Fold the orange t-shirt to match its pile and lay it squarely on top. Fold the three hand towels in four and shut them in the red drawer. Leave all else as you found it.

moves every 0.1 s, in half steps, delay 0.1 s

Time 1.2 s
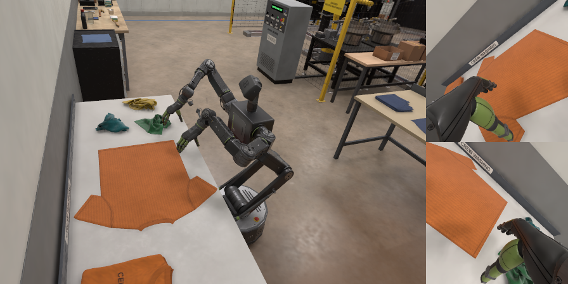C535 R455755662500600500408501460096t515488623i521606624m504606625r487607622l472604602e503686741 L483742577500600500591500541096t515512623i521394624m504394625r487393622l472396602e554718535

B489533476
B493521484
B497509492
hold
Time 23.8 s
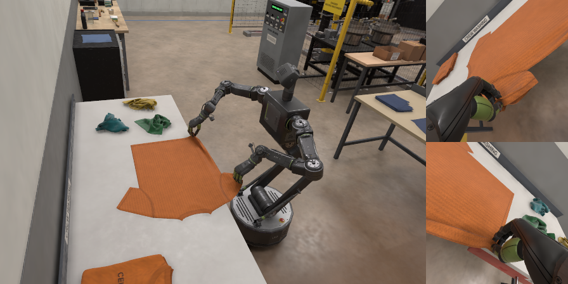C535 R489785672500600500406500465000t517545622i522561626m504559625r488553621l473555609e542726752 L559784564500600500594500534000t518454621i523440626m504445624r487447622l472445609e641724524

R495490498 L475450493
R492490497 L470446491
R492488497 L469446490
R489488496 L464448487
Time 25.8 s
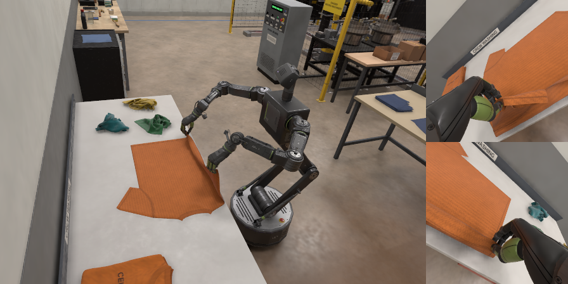C535 R477779668500600500406500465000t517545622i522561626m504559625r488553621l473555609e537725744 L520756550500600500594500534000t518454621i523440626m504445624r487447622l472445609e614716529

hold
hold
R503500501
hold
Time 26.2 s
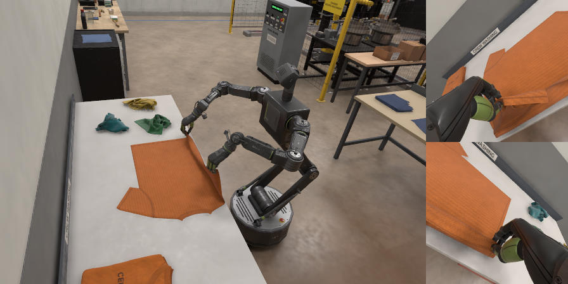C535 R477779668500600500406500465000t517545622i522561626m504559625r488553621l473555609e537725744 L520756550500600500594500534000t518454621i523440626m504445624r487447622l472445609e614716529

R503498501
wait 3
R505498502
R508498503 L505496502 B502500500
R508498503 L511496504 B504500500
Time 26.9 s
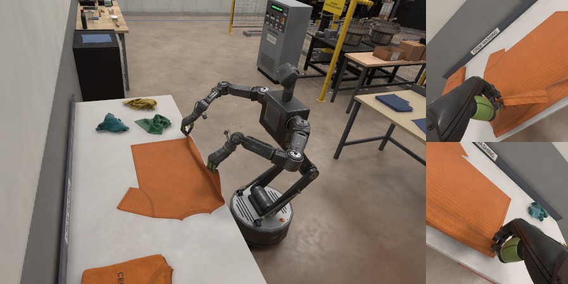C535 R477779668500600500406500465000t517545622i522561626m504559625r488553621l473555609e537725744 L520756550500600500594500534000t518454621i523440626m504445624r487447622l472445609e614716529

R511498504 L511498504 B506500500
R513498505 L512500503 B507500500
R516498506 L518498505 B508500500
R520498506 L521498508 B509500500
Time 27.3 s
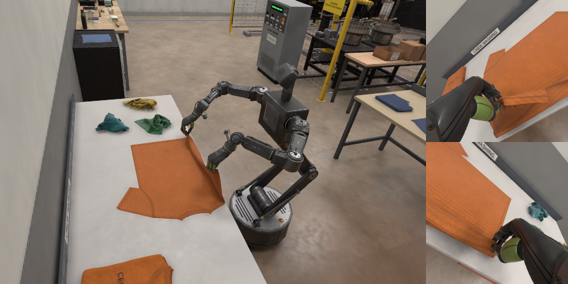C535 R477779668500600500406500465000t517545622i522561626m504559625r488553621l473555609e535725745 L520756550500600500594500534000t518454621i523440626m504445624r487447622l472445609e613716528

R523498507 L523498507 B510500500
R524498509 L524498509 B512500500
R526498510 L526498508 B513500500
R528498509 L526498508 B514500500
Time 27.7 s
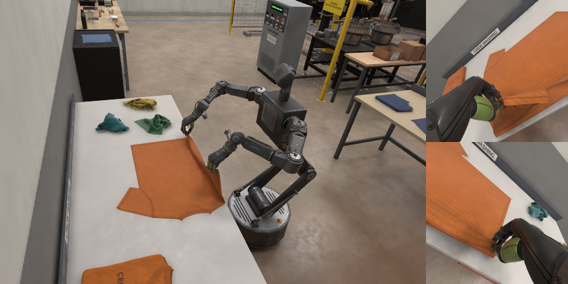C535 R477779668500600500406500465000t517545622i522561626m504559625r488553621l473555609e533725746 L520755550499600500594501534000t518454621i523440626m504445624r487447622l472445609e612716525

R528498509 L528498509 B514500500
R531498510 L533498511 B515500500
R532498512 L533498511 B516500501
R532498512 L533498511 B516500501
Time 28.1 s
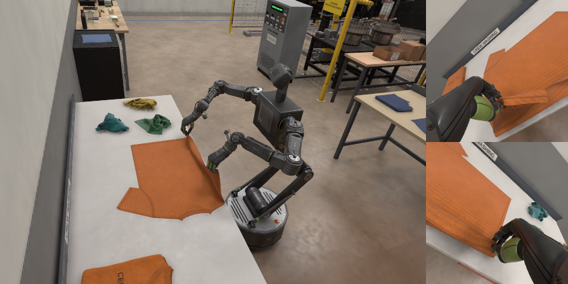C535 R477779668500600500406500465000t517545622i522561626m504559625r488553621l473555609e530725748 L520755550499600500594501534000t518454621i523440626m504445624r487447622l472445609e611716522

R533498511 L532498512 B517500500
R533498511 L532498512 B517500500
R533498511e514494516 L533498511 B517500500
R533500511e514494518 L533498511 B516500500
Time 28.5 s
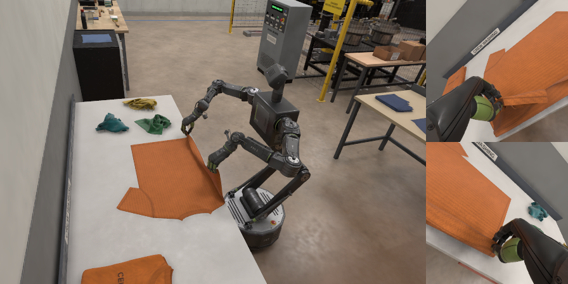C535 R477779668500600500406500465000t517545622i522561626m504559625r488553621l473555609e526725750 L520755550499600500594501534000t518454621i523440626m504445624r487447622l472445609e608716518

R536498513e514492516 L535498511 B517500500
R532498512 L532498512 B516500500
R529496511 L531496510 B516500500
R529498511 L529498511 B515500500
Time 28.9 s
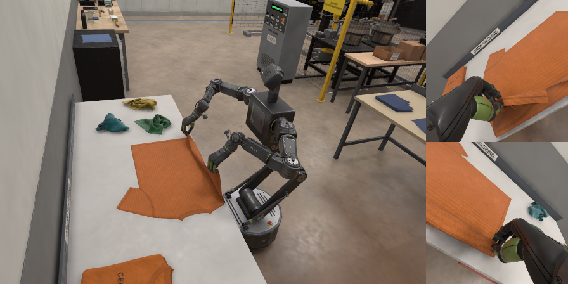C535 R477779668500600500406500465000t517545622i522561626m504559625r488553621l473555609e522723751 L520755550499600500594501534000t518454621i523440626m504445624r487447622l472445609e607716515

R528498509 L528498509 B514500500
R528498509 L526498510 B513500500
R527498508 L526498508 B512500500
R524498509 L523500507 B511500500
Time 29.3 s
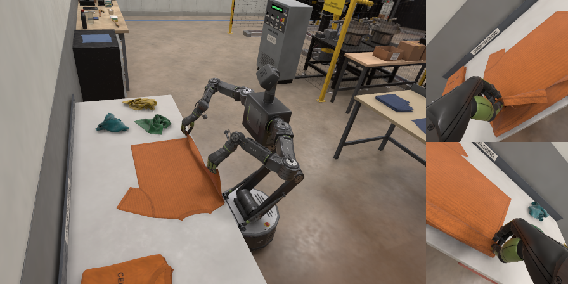C535 R478779668500600500406500465000t517545622i522561626m504559625r488553621l473555609e520723752 L520755550499600500594501534000t518454621i523440626m504445624r487447622l472445609e604716512

R521500508 L521498508 B510500500
R518500505 L518498507 B509500500
R513498505 L516498506 B508500500
R513498505 L512498503 B506500500
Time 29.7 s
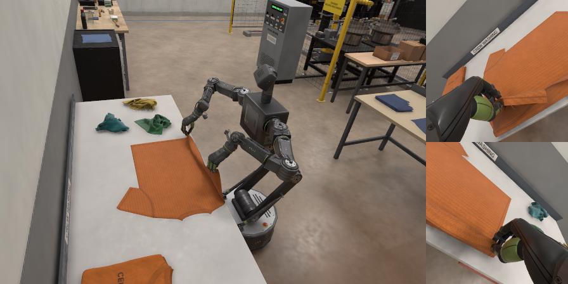C535 R478779668500600500406500465000t517545622i522561626m504559625r488553621l473555609e518723752 L520755551499600500594501534000t518454621i523440626m504445624r487447622l472445609e603716511

R511498504 L510498502 B505500500
R508498503 L510498502
L505498502 B501500500
hold
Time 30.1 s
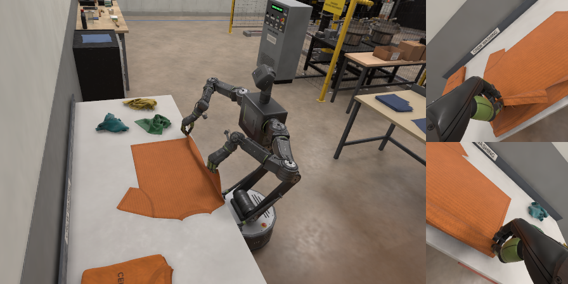C535 R477779668500600500406500465000t517545622i522561626m504559625r488553621l473555609e517723752 L520756550499600500594501534000t518454621i523440626m504445624r487447622l472445609e602716510

hold
hold
hold
hold
hold
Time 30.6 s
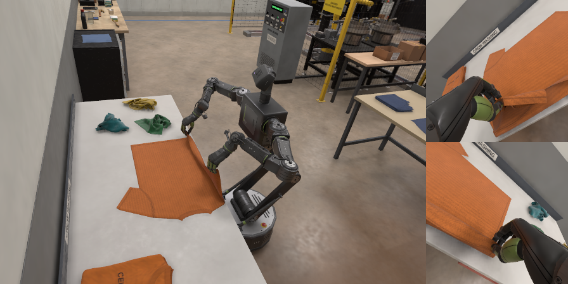C535 R477779668500600500406500465000t517545622i522561626m504559625r488553621l473555609e517723752 L520755551499600500594501534000t518454621i523440626m504445624r487447622l472445609e602716510

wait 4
R497498499 L489500496
R494498496 L476504491
R489500494 L464510487
R484502494 L453514483
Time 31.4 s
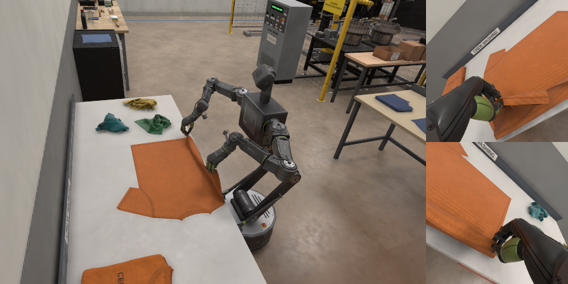C535 R477779668500600500406500465000t517545622i522561626m504559625r488553621l473555609e516723752 L517756549499600500594501534000t518454621i523440626m504445624r487447622l472445609e601716510

R484502494 L450516481
R484502494 L450518481
R486502493 L453522483
R486504493 L453524483
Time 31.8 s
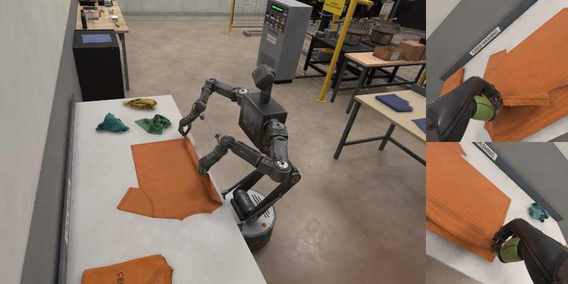C535 R473780666500600500406500465000t517545622i522561626m504559625r488553621l473555609e514724750 L507760545500600500594500534000t518454621i523440626m504445624r487447622l472445609e594718511

R487506495 L453526483
R487506495 L454528485
R487506495 L455532487e467510510
R488508497 L459536485e473506508
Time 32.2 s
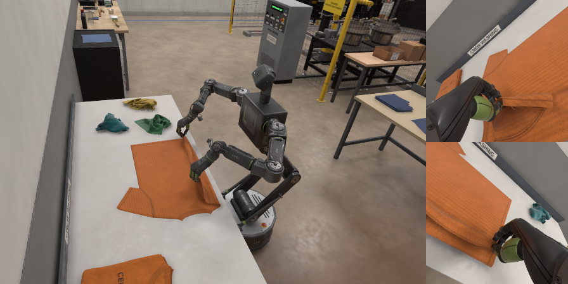C535 R470782665500600500406500465000t517545622i522561626m504559625r488553621l473555609e512725748 L496766541500600500594500534000t518454621i523440626m504445624r487447622l472445609e587721512

R488510497 L463538486e474512509
R489510496 L466540487
R488508497 L467542489
R489512496 L472546491
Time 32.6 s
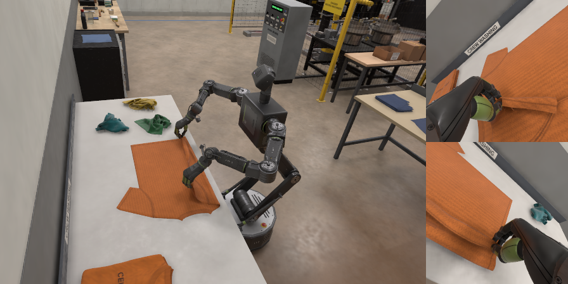C535 R466784664500600500406500465000t517545622i522561626m504559625r488553621l473555609e511725746 L487775538500600500594500534000t518454621i523440626m504445624r487447622l472445609e581724514

R492508497 L477538493
R495504498 L487528495
L495512498
L500502500
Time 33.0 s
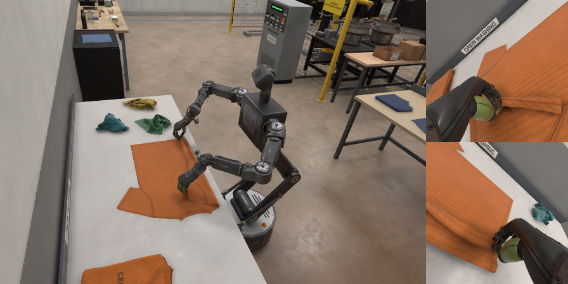C535 R464786663500600500406500465000t517545622i522561626m504559625r488553621l473555609e510727745 L482784536500600500594500534000t518454621i523440626m504445624r487447622l472445609e577728516

R503498501
hold
Li497520492
R500498500t501518492i498483494m500493497r500501500l500502500 L500498500t500484492i497516494m500504498r500499500l500499500
R497498499t499501499i499493498m500498499r500506500l500506500 L497498499t498501500i498506498m500498500r500494500l500494500
R497498497t498489502i499500499m500502500r500508500l499508500 L497498497t498512502i499499499m500494501r500492500
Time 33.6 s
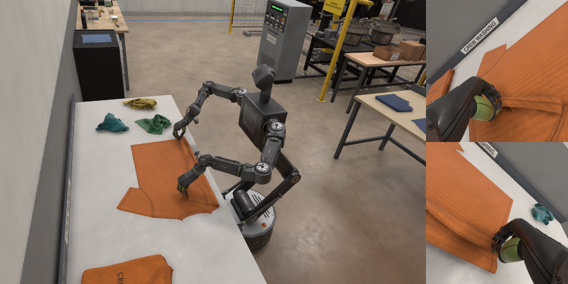C535 R464787663500600500406500465000t517545622i522561626m504559625r488553621l473555609e510727745 L482784536500600500594500534000t517454621i522440626m504445624r487447622l472445609e576728516

R495498498t498486502i500502499m500504500r500508500l500507500 L495498498t498516503i500497500m500492502r500492500l500493500
R495498498t498484502i500506500m500506500r500507500l500507500 L495496498t498517502i500493500m500492501r500493500l500493500
R495496498r500505500l500505500 L495496498t499510501i500494500m500494500r500494500l501493500
R495496498t500494500i500505500m500505500r500505500l500506500 L495498498t500505500i500495500m500496500r500494500l501494500
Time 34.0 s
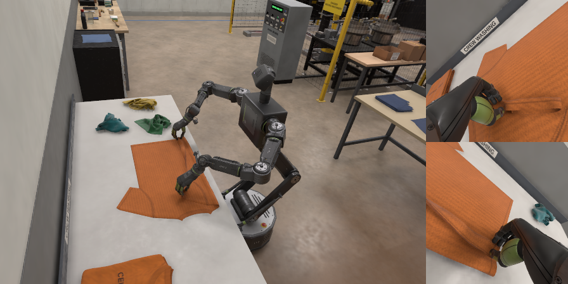C535 R463787662500600500406500465016t515532624i521562625m504563625r488562621l472564609e509727744 L480784536500600500594500534017t515469624i521437625m504437625r487438622l472436609e575728517

R493498499t500497500i500504500m500504500r500505500l500505500 L495498498t500504500i500495500m500495500r500494500l500494500
R492498497t500497500i500505500m500505500r500505500l500505500 L492498497t500504500i500496500r500495500l500495500
R491498495t500496500i500505500m500505500r500505500l500505500 L490498498t500505500i500495500m500495500r500495500l500494500
R489498494t500495500i500505500m500505500r500505500l500505500 L489498496t500504500i500496500m500496500r500496500
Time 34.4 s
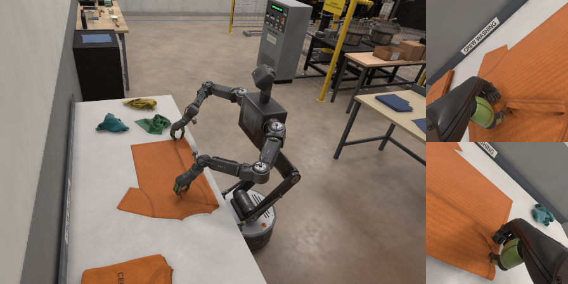C535 R461787662500600500406500465027t515526625i521568625m504568625r488568621l472570609e508727743 L479784535500600500594500534028t515475624i521432625m504431625r487431622l473429609e574728517

R485498496t500495500i500504500m500504500r500504500l500504500 L487496495t500506500i500494500m500495500r500495500l500495500
R482496495t500495500i500504500m500504500r500505500l500505500 L482496495m500496500r500496500l500496500
R482496493t501495500i500504500m500504500r500504500l500504500 L479498492t500504500i500496500m500496500r500496500l500496500
R479498492r500503500 L479498492
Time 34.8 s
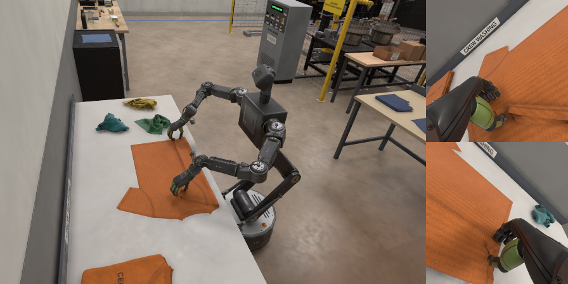C535 R458787661500600500406500465039t514520625i521574625m504574625r488574621l472576609e507727741 L476784534500600500594500534040t515480624i521426625m504426625r487425622l473423609e572729519

R476498491 L477496493
R476494491 L476494491
R476490491 L474490492
R474484492e486490484 L474484490e477488512
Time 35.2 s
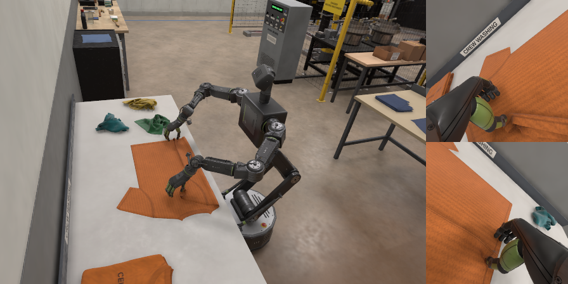C535 R453787659500600500406500465046t515516625i521577625m504577626r488577621l472579609e504728738 L471784532500600500594500534045t514483624i521423625m504423625r487422622l473420609e567729521

R472476491 L472476491
R471464489 L471464489
R472456491 L472454491
R472446491 L472446491
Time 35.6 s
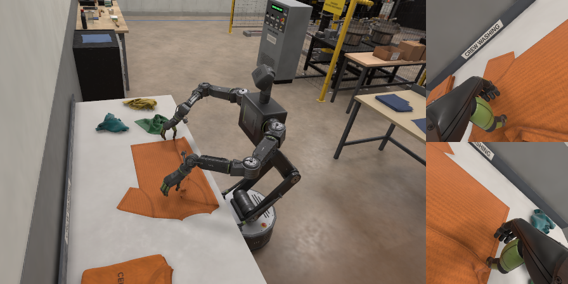C535 R447783656500600500406500465046t515516625i521577625m504577626r488577621l472579609e502726735 L464780530500600500594500534045t514483624i521423625m504423625r487422622l473420609e562726524

R472442491 L472442491
R476450491 L476450491
R482460493 L482460493
R489476496 L489478496
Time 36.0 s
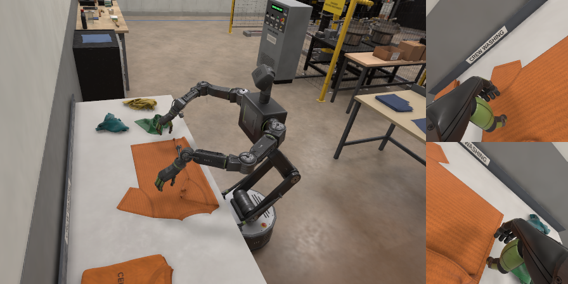C535 R440771654500600500406500465046t515516625i521577625m504577626r488577621l472579609e499722731 L457768527500600500594500534045t514483624i521423625m504423625r487422622l473420609e557722527

hold
hold
hold
hold
hold
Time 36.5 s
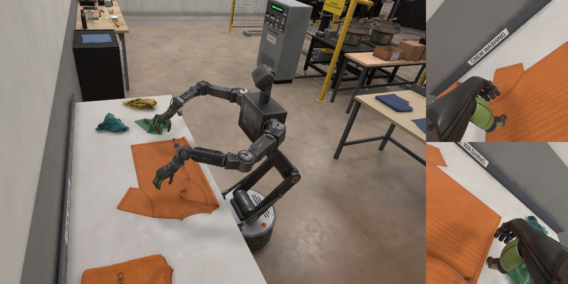C535 R438768653500600500406500465046t515516625i521577625m504577626r488577621l472579609e498721730 L456766527500600500594500534045t514483624i521423625m504423625r487422622l473420609e555721528

hold
L504500498
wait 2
L503496501
hold
B506500500
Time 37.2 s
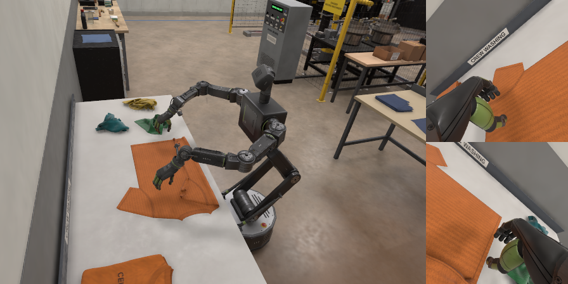C535 R438768653500600500406500465046t515516625i521577625m504577626r488577621l472579609e498721730 L456766526500600500594500534045t514483624i521423625m504423625r487422622l473420609e555721528

B516500500
B526500501
L493506499500500500500 B535500501
B543499501
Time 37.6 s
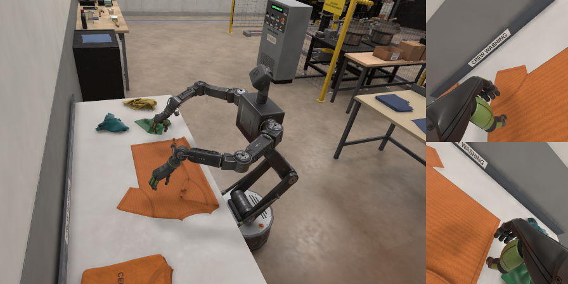C535 R431768651500600500406500465046t515516625i521577625m504577626r488577621l472579609e493721727 L449766524499600500594501534045t514483624i521423625m504423625r487422622l473420609e549721526

B549499500
B551500501
B550500501
B547500501
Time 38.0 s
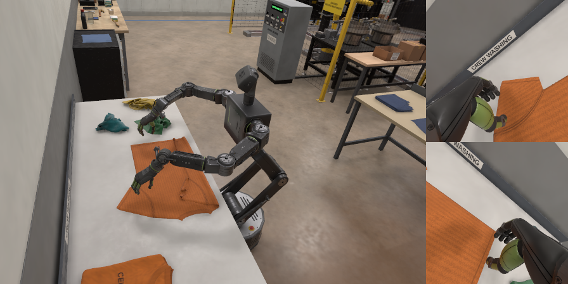C535 R410769643500600500406500465046t515516625i521577625m504577626r488577621l472579609e473721720 L428767516500600500594500534045t514483624i521423625m504423625r487422622l473420609e531721519

B542500501
B534500501
B525499500
B515499500
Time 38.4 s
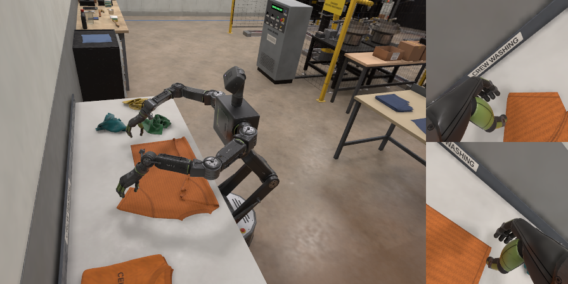C535 R394769637500600500406500465046t515516625i521577625m504577626r488577621l472579609e456721714 L413766510500600500594500535045t514483624i521423625m504423625r487422622l473420609e515721512

hold
hold
hold
hold
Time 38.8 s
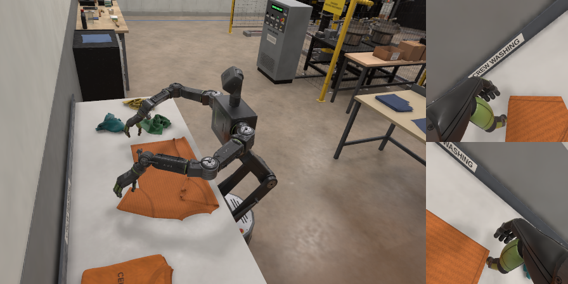C535 R393768636500600500406500465046t515516625i521577625m504577626r488577621l472579609e453721714 L411766510499600500594501535045t514483624i521423625m504423625r487422622l473420609e511721511

hold
hold
hold
hold
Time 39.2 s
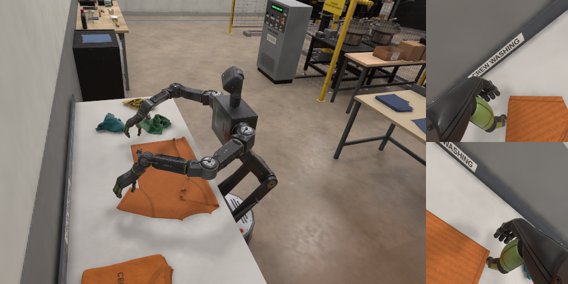C535 R392768636500600500406500465046t515516625i521577625m504577626r488577621l472579609e452721713 L411766509499600500594501535045t514483624i521423625m504423625r487422622l473420609e511721511

hold
hold
R500504500t500501500m500499500 L498506501i500501500m500501500r500501500l500501500
R499512503t500502500r500498500l500498500 L493514503t501499500i499500500m501500500r500502500l500502500
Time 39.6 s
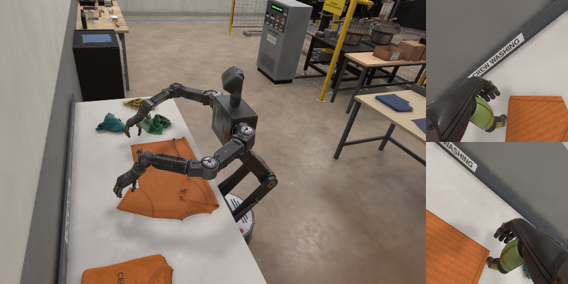C535 R392768636500600500406500465046t515516625i521577625m504577626r488577621l472579609e452721713 L411766509499600500594501535045t514483624i521423625m504423625r487422622l473420609e511721511

R497520503t500507499i500497499m500498499 L488522503t501495500i500502500m500501500
R496522506t500503500i500497500m500497500r500497500l500497500 L486526502t500497500i500503500m500503500r500503500l500503500
R497526503t500506499i500497500m500498500 L487530501t500493500i500504500l500502500
R498528505500502500500t500501500i500497500m500497500r500497500l501497500 L490530502t500498500i500503500m500504500r500503500l500503500
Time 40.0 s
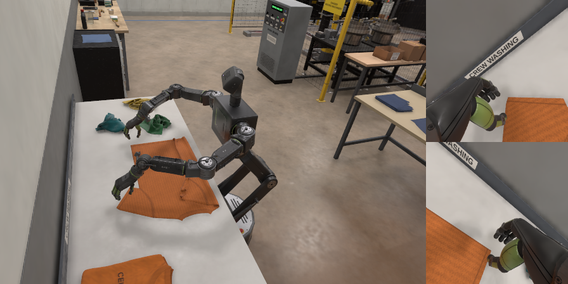C535 R391773637500600500406500465039t515521624i521575625m504575625r488575621l472577609e453723713 L408772510500600500594500535040t515480624i521425625m504425625r487425622l473423609e508723514

R499528503t500505500m500499500 L490530502500500500500t501494500i500503500m500502500
R499526503t499500500i500497500m500497500r500497500l500498500 L492530501t500500501m500503500r500503500l500503500
R499530503t500505499 L494532501t500496500i500502500m500501500r500502500
R498528501t500499500l500499500 L496532502t500502500i500501500m500501500l500501500
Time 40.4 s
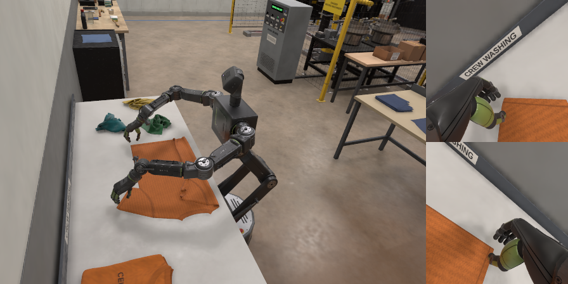C535 R391780638500600500406500465033t515524624i521571625m504572625r488572621l472574609e453726713 L405779510500600500594500535032t515476625i521429625m504428625r487428622l472426609e505726517

R501530502t500504500i500499500 L498532501
R501530502t500497501i500500501 L499532503
R500532500 L500532500
R500532500 L502532499
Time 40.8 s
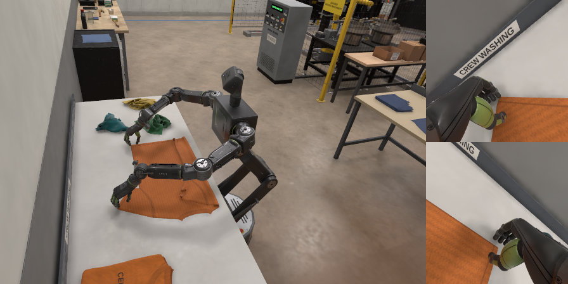C535 R390787638500600500406500465031t515525624i521571626m504571625r488571621l472573609e453729712 L404787510500600500594500534033t515477624i521429625m504429625r487429622l472427609e504730519

R502526499i500500499 L502524499
R503518501 L501516502
hold
R504504500
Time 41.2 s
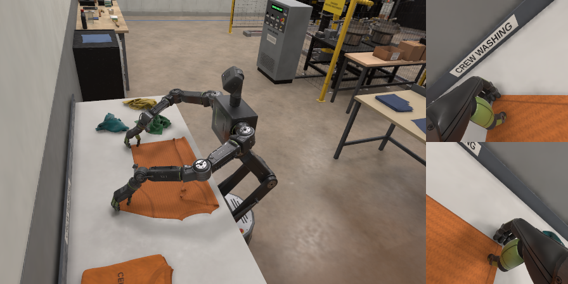C535 R390791638500600500406500465033t515523624i521570625m504571625r488571621l472573609e453731712 L404791510500600500594500535033t515478624i521430625m504429625r487429622l472427609e503733521

L503502501
hold
Rt501500500i500501500r500497500l500497500 Li500499500r500503500l500503500
Rt501505499i500499500m500499500r500495500l500495500 L504502500t500495499i500502500m500501500r500505500l500505500
R505504502t500504500i500497500m500496500r500497500l500496500 L507502501t501489498i500505499m500503499
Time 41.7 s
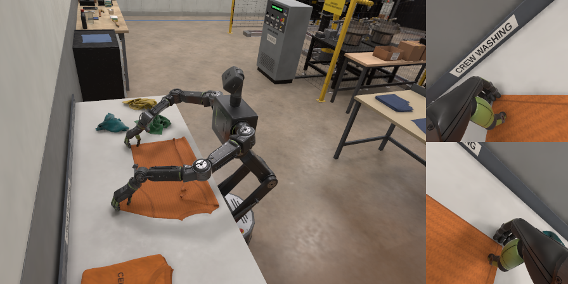C535 R390792638500600500406500465033t515523624i521571625m504571625r488569621l472572609e453731712 L404791510500600500594500535033t515477624i521429625m504429625r487430622l472428609e503733521

Lt501486497i500507499m500504499
R505504502t500503500i500497500m500495500r500498500l500498500 L506502499t501488497i500506499m500504499r500502500l500502500
R505506502t500503500i500497500 L505502502i500504499m500503499r500503500l500503500
R507506501t500504500i500497500m500496500r500496500l500497500e501498502 L505500502t500496500i500503500m500503500r500503500l500503500
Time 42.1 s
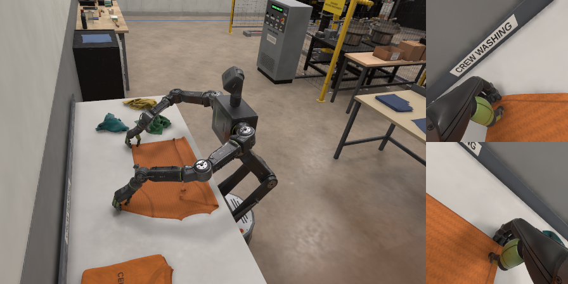C535 R391792638500600500406500465025t515526624i521567625m504566625r488566621l472568609e453731712 L405792510499600500594501535014t516463621i521436624m504433624r487434622l472432609e504733520

Ri500496500e501498502 L507500501i500503500l500503500
R505506502t500504500m500496500r500496500l500496500 L507500501t500498500m500502500r500502500
R506506504t501504500i500496500 Lt500496499i500504500m500503500r500503500l500503500
R506506504t501504500i500496500m500496500r500496500l500496500 L505502502m500503500r500503500l500503500
